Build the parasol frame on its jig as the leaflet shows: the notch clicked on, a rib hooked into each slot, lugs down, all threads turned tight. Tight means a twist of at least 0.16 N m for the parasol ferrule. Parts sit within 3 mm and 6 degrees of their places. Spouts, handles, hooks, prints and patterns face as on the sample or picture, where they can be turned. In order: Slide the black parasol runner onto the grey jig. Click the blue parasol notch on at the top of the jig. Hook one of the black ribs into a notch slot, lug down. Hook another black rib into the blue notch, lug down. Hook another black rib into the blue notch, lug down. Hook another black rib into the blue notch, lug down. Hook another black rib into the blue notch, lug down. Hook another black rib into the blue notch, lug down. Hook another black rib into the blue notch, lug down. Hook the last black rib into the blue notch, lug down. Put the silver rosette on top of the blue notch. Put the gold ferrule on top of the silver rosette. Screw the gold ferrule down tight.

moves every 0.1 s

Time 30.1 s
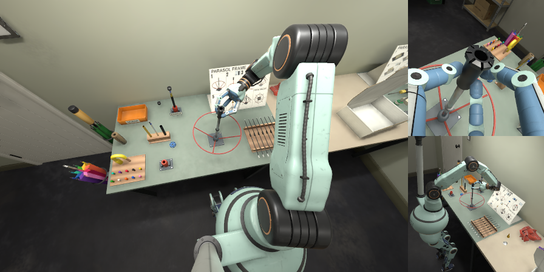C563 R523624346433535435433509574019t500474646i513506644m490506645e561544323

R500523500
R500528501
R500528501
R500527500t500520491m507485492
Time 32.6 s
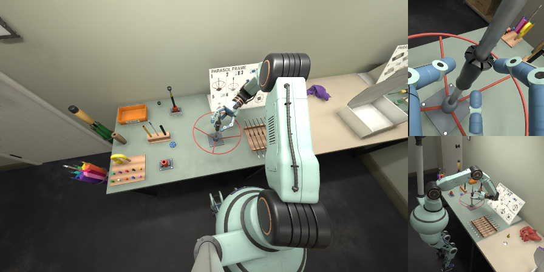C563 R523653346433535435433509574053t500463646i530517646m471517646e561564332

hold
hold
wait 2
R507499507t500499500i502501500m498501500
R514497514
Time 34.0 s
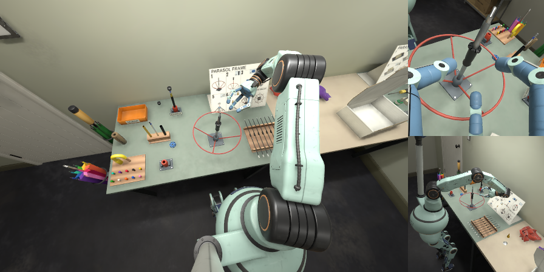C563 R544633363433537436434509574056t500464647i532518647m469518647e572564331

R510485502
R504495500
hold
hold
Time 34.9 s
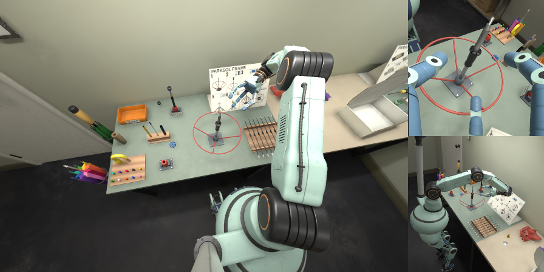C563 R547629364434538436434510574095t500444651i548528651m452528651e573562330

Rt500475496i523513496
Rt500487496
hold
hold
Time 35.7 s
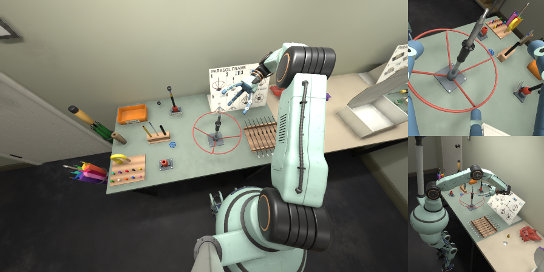C563 R540631366432546443436501577134t500425647i565537647m435537647e570557329

R446511514528505495500t500509499i491495499m509495499
R444510513530505492500t500506500i490495500m510494500
R446509510530506490500t500505500i489494500m511494500
R451507503528506487500t500505500i489494500m511494500
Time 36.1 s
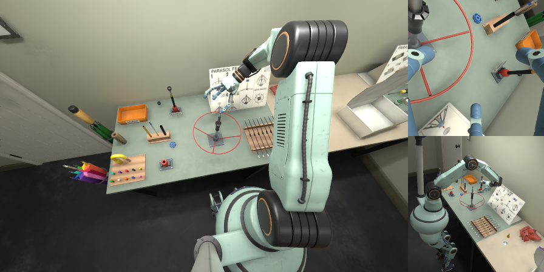C563 R516636372435571473441474576108t500436647i553531647m447530647e557540320

R454506496526505485500t500506500i490494500m510494500
R453506486522504484500t500507500i490494500m510494500
R451507477517504484500t500508500i490494497m510494497
R450510471511504486500t500509500i490494494m510494494
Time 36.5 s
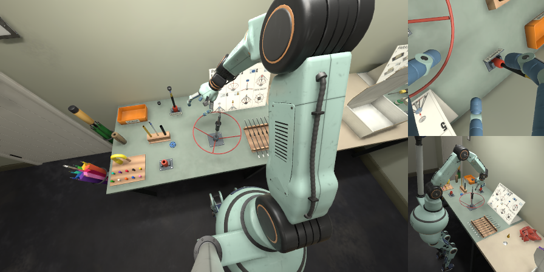C563 R495640367453588503438464570084t500444647i541524646m460523646e542525305

R449514467504503488500t500509500i490494490m510494490
R451519466498501490500t500509500i490494489m510494489
R453523466495500490500t500512494i496498494m504498494
R457528465494499489500t500512491i497498496m503498496
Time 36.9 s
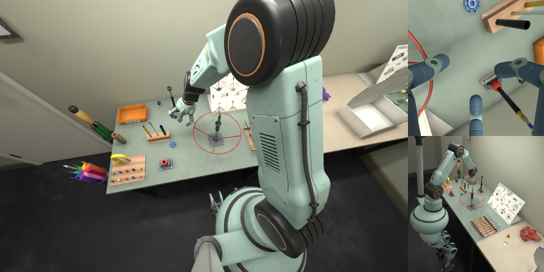C563 R474648352468595504434475571056t500456645i528516634m472516634e528526300

R461533466495499487500t500512488
R466541470496500484500t500508495i497498498m503498498
R472547475498501484500t500505501i492496496m507496496
R480550482501501487500t500498503i500500499m500501500
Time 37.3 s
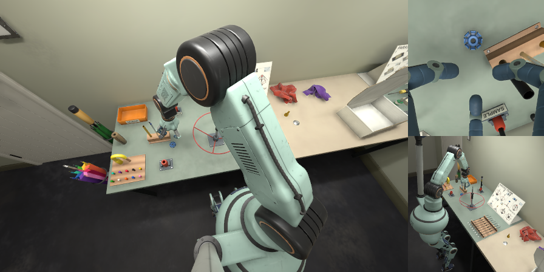C563 R460666338490600498430494571043t500469637i525514632m475514632e509539301

R488548489502500491500t500500496i502501501m498501501
R495538494501500495500t500500496
R499527497501500498500t500501496i502501501
R501514500
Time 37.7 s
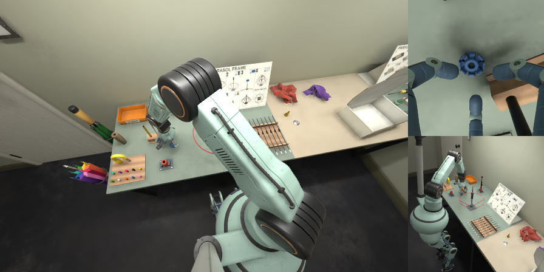C563 R456683335500600500430500571046t500468634i527515633m473515633e499552303

R501504500
hold
hold
R500500500
R500502499
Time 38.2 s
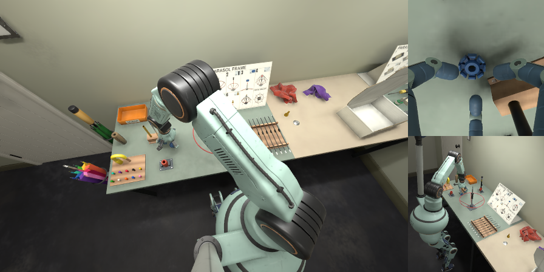C563 R457684335500600501430499571046t500468633i527516633m473515633e499553303

R501504498
R501505498
R501505498
R501505499
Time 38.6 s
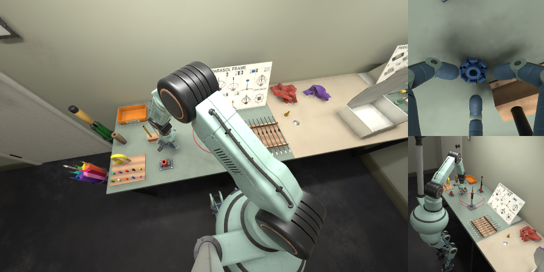C563 R457686334500600501430499571046t500468633i527516633m473515633e498554303

R501505499
R501505499499500500500
R501506499
R500506499
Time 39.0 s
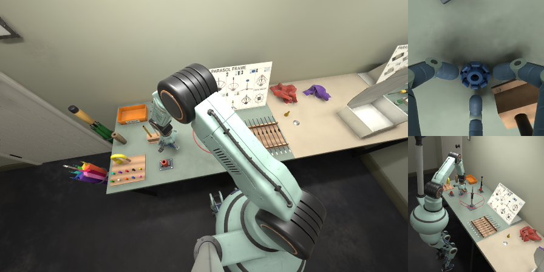C563 R457689333500600500430500571046t500468633i527516633m473515633e498556304

R500505499
R500505499
R501506500
R500506500
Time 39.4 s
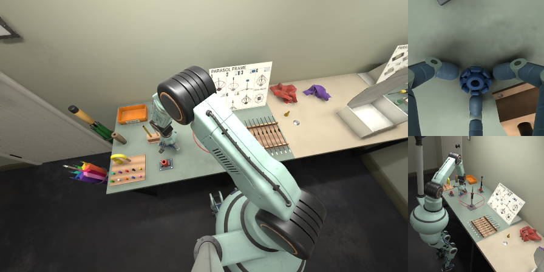C563 R457691333500600500430500571046t500468633i527516633m473515633e497557304

R500505500
R500500500m500501500
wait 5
Rt500503500i497498500m503498500
Rt500504500i496498500m504497500
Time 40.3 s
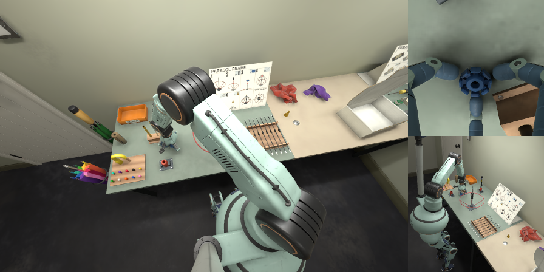C563 R457692333500600500430500571045t500469633i527515632m474515632e497558304

Ri496498500
Rt500506500i496498500m504498500
Ri496498500m504498500
Rt500500499i499500500m501500500
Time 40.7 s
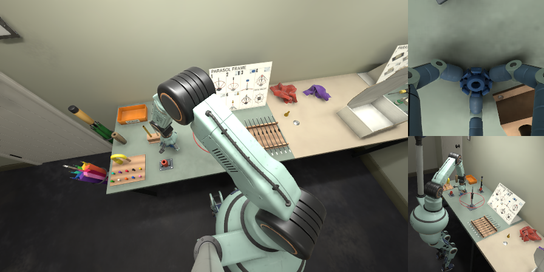C563 R457692333500600500430500571036t500474633i523513633m477513633e497558304

R500501499t500501498i497498498m503498498
Rt500503497i494496496m506496496
R500501500i495497497
R500501500
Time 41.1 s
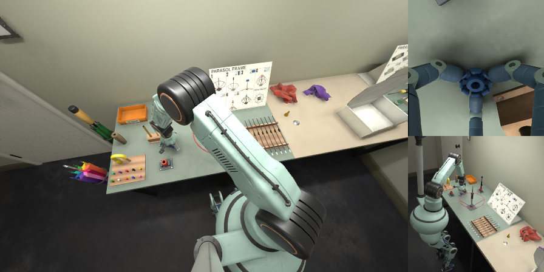C563 R457692333500600500430500571035t500474632i522512632m478513632e497558304

R500501500m505497498
R500502500
hold
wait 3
R500496500
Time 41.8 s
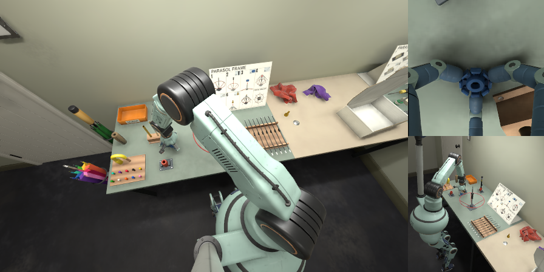C563 R457692333500600500430500571035t500474632i522512632m478513632e497558304

R500490500
R500479501
R502468502
R509454504502501501500
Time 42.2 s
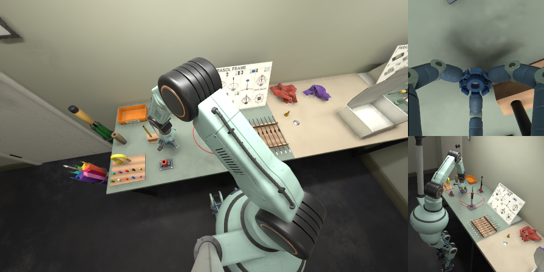C563 R458681334500600500430499571035t500474632i522512632m478513632e500551303

R519444505503501501500
R533445504504500502500
R544451502505499503500
R551456498506499504500
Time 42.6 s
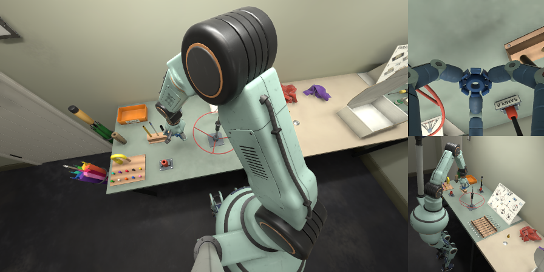C563 R474657335495600508430491571035t500474632i522512632m478513632e515530296

R553459493506499504500
R550455489506498504500
R545451489506497503500
R542449497503497500500
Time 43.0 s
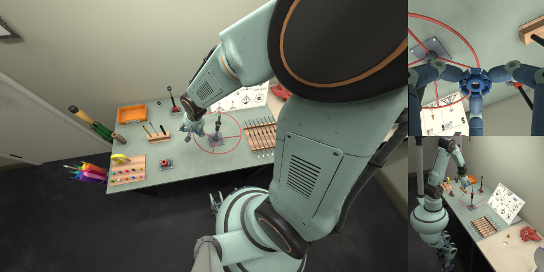C563 R495637332488598517429480567035t500474632i522512632m478513632e536512281

R541449506499498497500
R542451516495498494500
R544457522492498492500
R543470523490499493500
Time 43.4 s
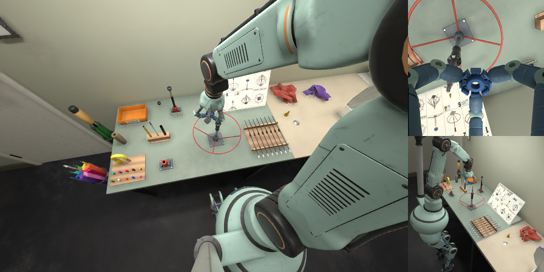C563 R514617338495599509426490566035t500474632i522512632m478513632e549505269

R539483520490499494500
R526501513493499496500
R513514506496500497500
R504512502
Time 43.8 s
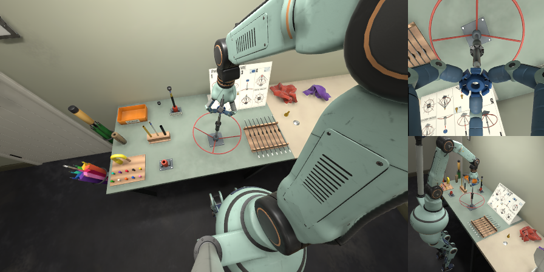C563 R525618342500600500425500566035t500474632i522512632m478513632e549507275

R500504501
hold
R500500500
Rt500504499i494498498m506495496
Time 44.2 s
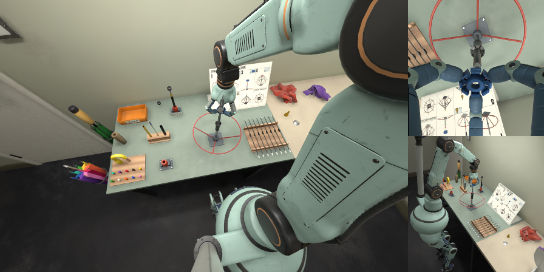C563 R524619342501600500425501566035t500474632i522512632m478513632e549507276

R499502501501500500500t500507498i490496496m510493494
R499505501t500507497i490496495
R499506500501499500500t500507497m511494494
R499506500502499500500
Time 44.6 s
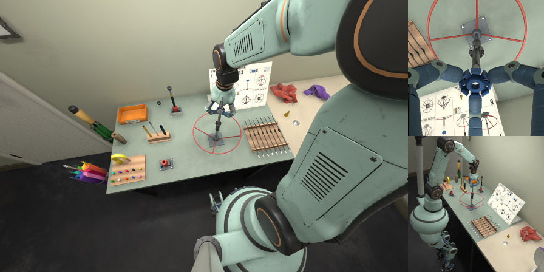C563 R524621343501600501424499565034t500474632i521512631m477512632e549508276

R500505500
R500505500
R500506500
R500506500
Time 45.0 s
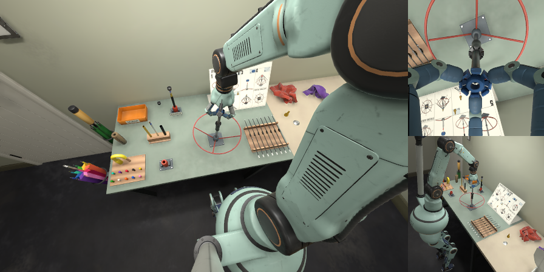C563 R524623343501600502424499565034t500474632i521512631m477512632e548508277

R500506500
R500506500
R500505500
R500505500
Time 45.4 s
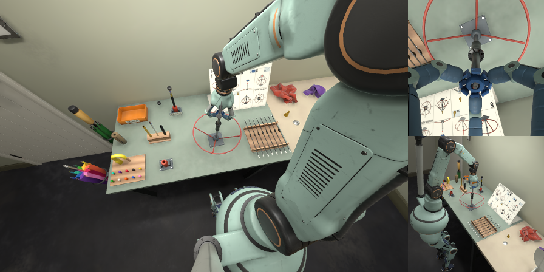C563 R524626343501600502424499565034t500474632i521512631m477512632e548509278

R500506500
R500506500
R500506500
R500506500
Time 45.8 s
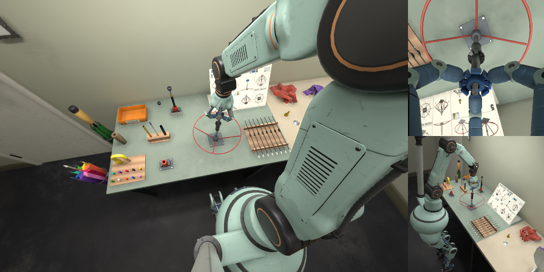C563 R524628343501600502424499565034t500474632i521512631m477512632e547509280

R500505500
R500504500
hold
R500500500
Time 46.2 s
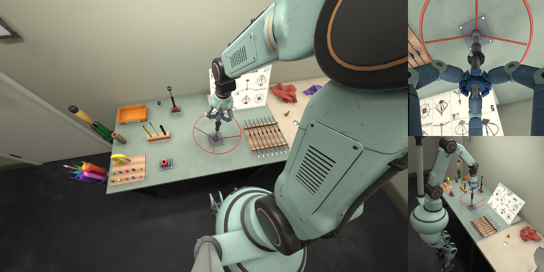C563 R524629343501600503424499565034t500475632i521512631m477512631e547510281

hold
hold
hold
Ri492495496m511495494
hold
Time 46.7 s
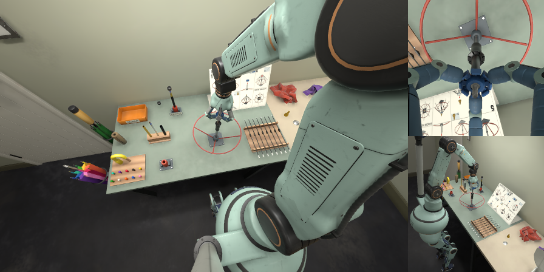C563 R524629343501600502424499565034t500475632i521512631m478512631e547509280

Rt500509496i488493494m515492492
R500501500500499501500t500515492i481490488m521488485
R500502500500498501500i480489487m522488485
R500504500t500515492
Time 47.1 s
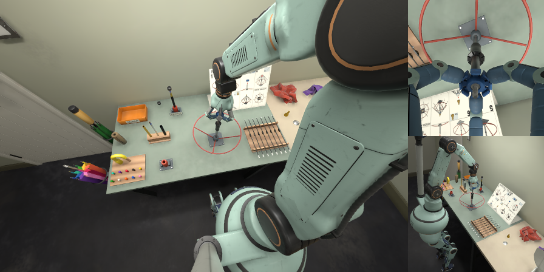C563 R524629343500600503423498564033t500475631i521511631m478513631e547509280

R500505500i480490487m522487484
R500506500
R500507500i480491488m521487485
R500508500
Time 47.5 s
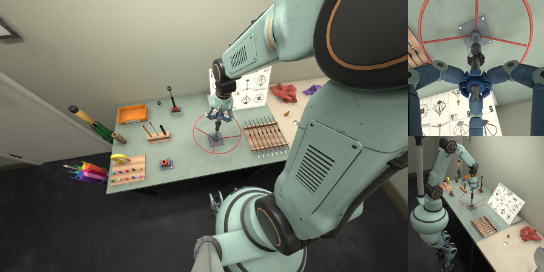C562 R524630343500600503423498564032t500476630i521511630m478513630e547510281

R500508501
Ri480490488m521488487
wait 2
R500504501
R500502501
R500500501
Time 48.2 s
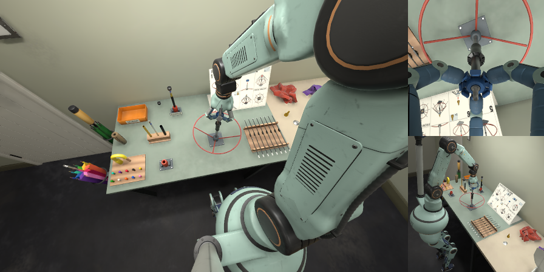C562 R524630343500600503423498564032t500476630i521511630m479513630e547510281

R499498501
R499498501
hold
hold
R500499501500504500500
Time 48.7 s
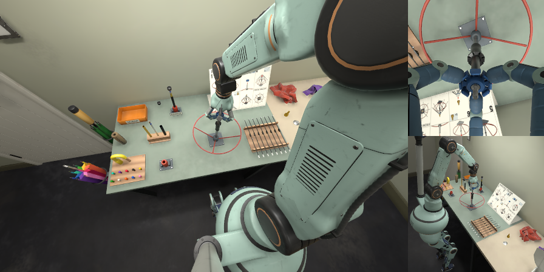C563 R524629343500600502423498564033t500476631i521511631m478513631e547510281

R500499501500507500500
R500499501501505500500
Rt500515492i479491486m520487485
R499499500500499500500
